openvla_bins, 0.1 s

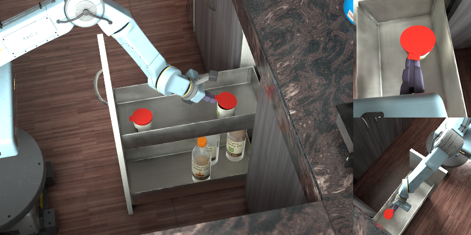R 110 -58 1812, 75 29 60, 22 74 -64, 0. Camera 1869, -2 -60 -80

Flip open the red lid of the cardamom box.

132 124 123 129 128 128 0
